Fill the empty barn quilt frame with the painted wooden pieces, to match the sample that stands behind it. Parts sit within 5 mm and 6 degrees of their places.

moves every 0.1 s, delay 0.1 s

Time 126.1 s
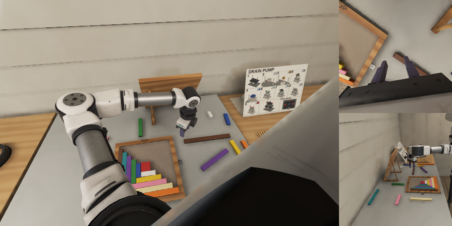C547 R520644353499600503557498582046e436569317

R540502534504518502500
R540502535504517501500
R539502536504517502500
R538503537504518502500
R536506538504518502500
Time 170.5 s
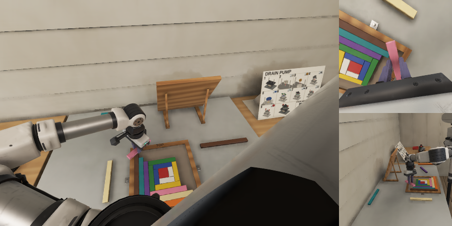C547 R463646327488599498421491560021e405560271

R539501485501483503500
R538501486501482503500
R539502486502482503500
R539502485503482503500
R538502486503482503500e524510539
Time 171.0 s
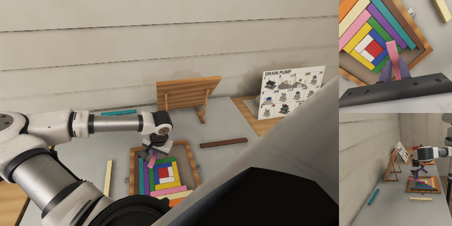C547 R485647319483598497406484531021e413561289

R538503486502482503500
R539503486502482503500
R538504486503483503500
R536505487503484502500
R530506489503486502500
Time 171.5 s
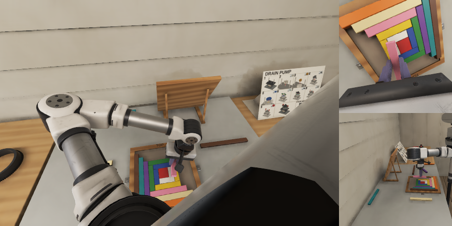C547 R506649311478597496403478498021e430566311

R523506491502489502500
R514504494501493501500
R506502498
R501500500
hold
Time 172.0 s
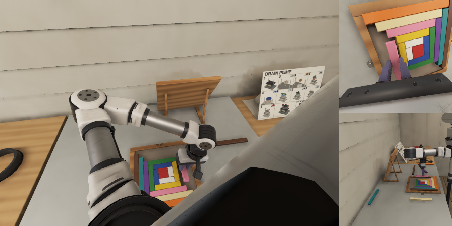C547 R514651308476597495404476483021e442570321

hold
R499506501
R499512501501501500500
R499515500
R499514499
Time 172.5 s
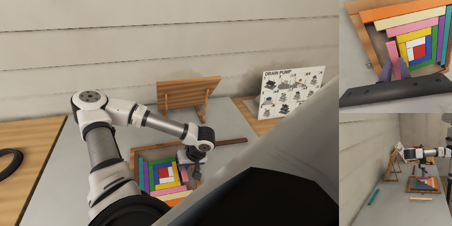C547 R514654308476597496404476484021e442571321

R499511497
R498508495
R498505495
R498503498500500500510
R499501499500500500509
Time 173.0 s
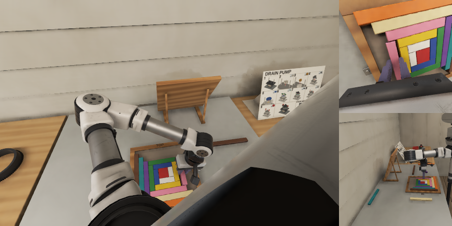C547 R513659306476597496404476484021e442574321

hold
R500500500
R499500500
R497500500
R495500499
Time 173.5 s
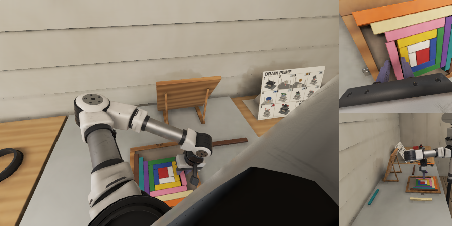C547 R513659306476597496404476484030e442574321

R495500499
R496500499
hold
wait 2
R501499501
R503498501
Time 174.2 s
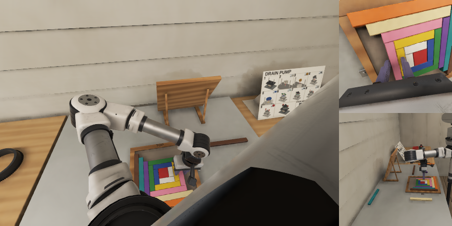C547 R511659306476597496404476484030e440573320

R504492501
R505484501499501500508
R511478501498507499500
R519476502497513497500
R528481504497517496500
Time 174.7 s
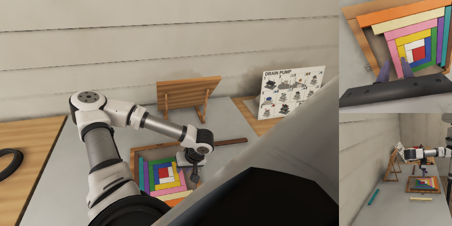C547 R514653307477597496403477489030e442570321

R533488506497517496500
R536494506497517496500
R536497506498517495500e525509513
R536499505498518495500
R537500505498518495500
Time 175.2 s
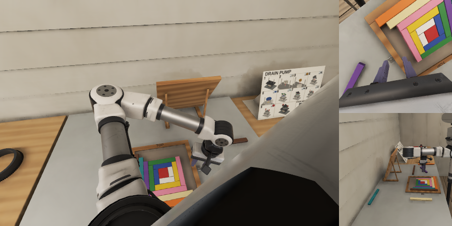C547 R532647309484599497403485521038e455571327

R537501506498517496500
R537502506499517496500
R537502506499518495500
R536502506499518495500
R536503506500517496500
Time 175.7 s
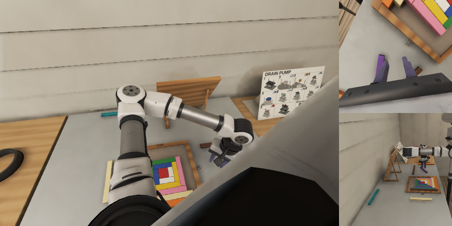C547 R552648313491600498415493553038e471575332

R537504505500517496500
R536506505500518496500
R534507506500517496500
R528507505500514496500
R520507503500510497500
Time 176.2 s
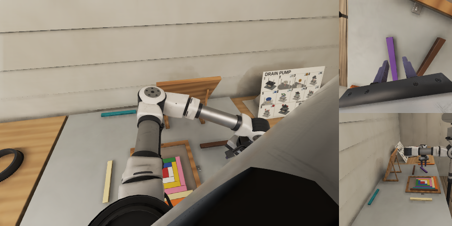C547 R572650316497600500437499578038e486578334

R510505501500505498500
hold
hold
hold
R500509501
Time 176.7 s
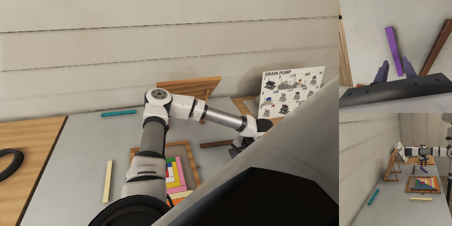C547 R577652317500600500445500583038e490580335

R501519501
R501521501
R500517500
R500512500
R500507500
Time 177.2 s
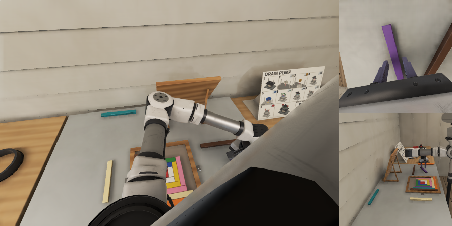C547 R577660317500600500445500583038e491584334

hold
R500501500
hold
hold
R500500500500500500474
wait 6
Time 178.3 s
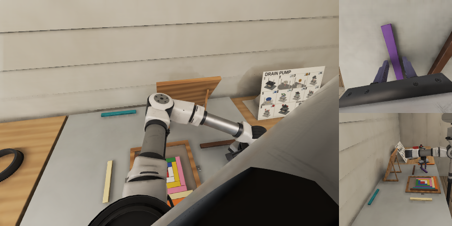C547 R577662317500600500445500583038e491585334

hold
hold
hold
R499496500
R499488500e499498500
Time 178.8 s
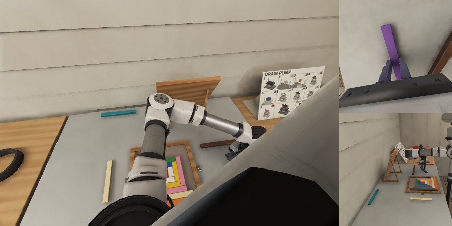C547 R577662317500600500445500583021e491585334

R496478501500501500500
R490471501499503500500
R477472503497505500500
R461479505496507499500
R450486507496507499500
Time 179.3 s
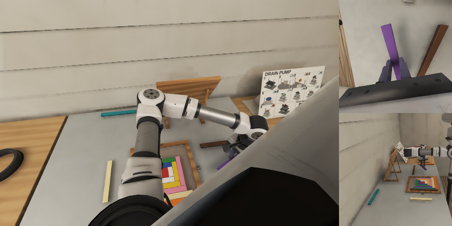C547 R570649318501600497449503586021e484580334

R447492507496507499500
R447496507496507499500
R446499507496507499500
R446500508496507500500
R446501508496507499500
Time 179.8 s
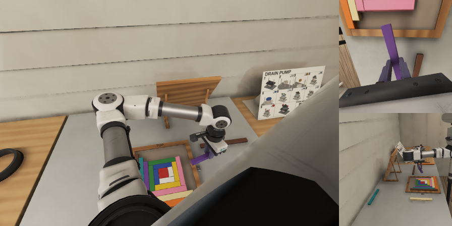C547 R541646322503599490462511592021e453577327

R446502507496507499500
R446502507496507499500
R446503507496507499500e459503465
R446504508496507499500e462505463
R450505507496507498500
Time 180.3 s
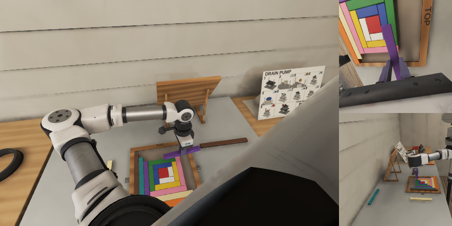C547 R511647326503598482475518595021e426578309

R457506506497506499500
R466507505498504499500
R475507504498503499500
R485505502498502500500
R494502501
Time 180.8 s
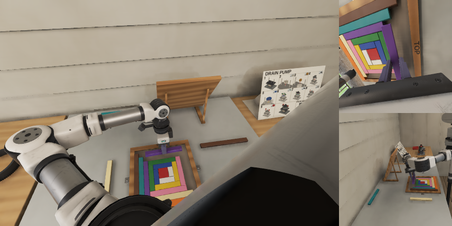C547 R491650328505597476484524596021e414579294

hold
hold
R500506499
R499513498
R499515499
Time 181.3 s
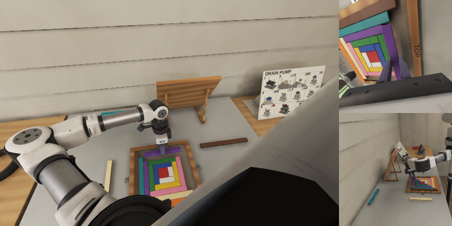C547 R491652328504597476484525596021e414580294

R499514499
R498511497
R496508495501500500500
R497505496
R498503498500500500510
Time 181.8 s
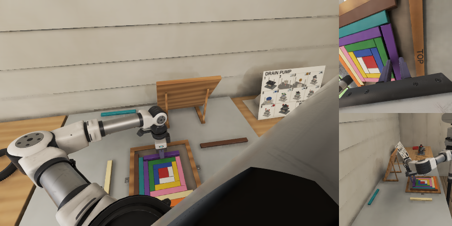C547 R489659326504597476484524596021e413583292

R499502499500500500509
R500501500
hold
hold
R500499497
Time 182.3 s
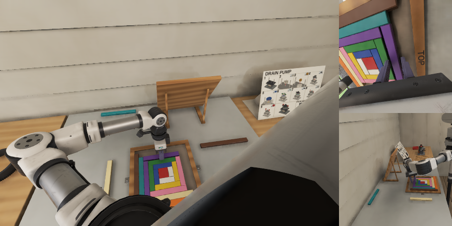C547 R489659326504597477484524596030e413583292

R501499494
R501500495
R501500497
R500500498
hold
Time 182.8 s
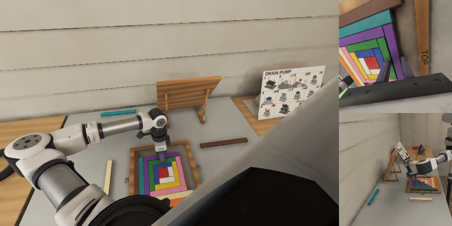C547 R489659324504597477484524596030e413583291

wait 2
R500500501
R500498502
R500491504
R498484504500502500516
R494479503501508498500
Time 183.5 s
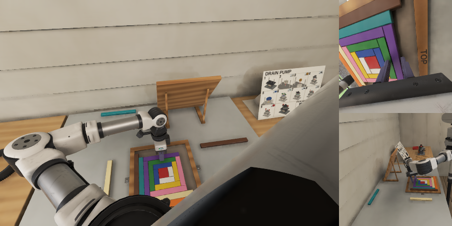C547 R489657325504597476484524596030e413582291

R488478500503514497500
R482482495504517497500
R477488491503517497500
R474493489503518497500
R474497488503518497500
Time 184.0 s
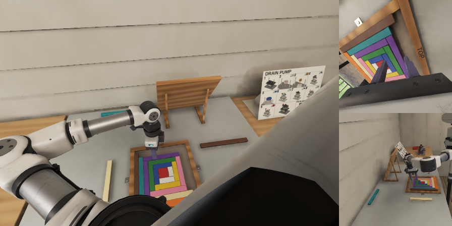C547 R482648323503598480509519598046e408576283

R474498487503518497500
R473499487503518498500
R473500488504518498500
R474501487503518498500
R474501487503518498500
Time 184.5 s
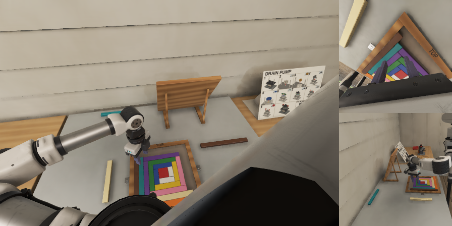C547 R467647316503599486543512590046e401574263

R474501488503518498500e496500464
R474502488503518499500e497501464
R474503487503518499500
R473503487503518499500
R473503488503518500500
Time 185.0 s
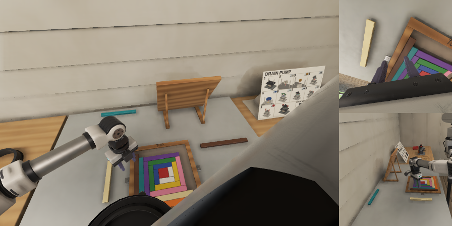C547 R453648309502600491571505570046e399575243

R474504488503518500500
R474505488503519500500
R474507488503519500500
R475509489503518500500
R477513490503518500500
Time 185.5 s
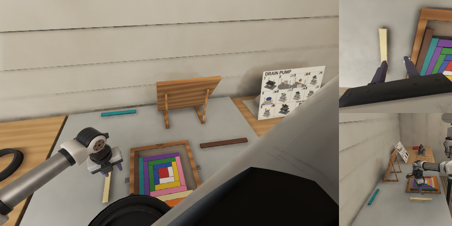C547 R438650303501600496591501542046e401573225

R481518492503517500500
R489520495502512500500e503510489
R496518499e499513498
R500514501500502501500
R501509500
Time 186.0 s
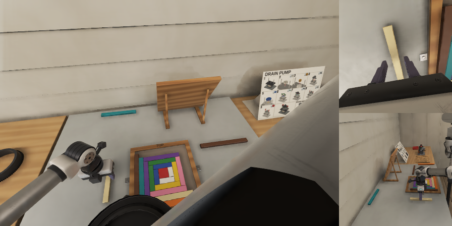C547 R430660299501600500598499518046e404577216

R500504499500500500500
R500501500
hold
hold
R500500500500500500467
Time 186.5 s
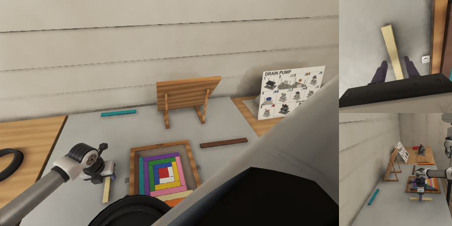C547 R430662299500600500598500518046e403579217

hold
hold
hold
hold
hold
R500498500
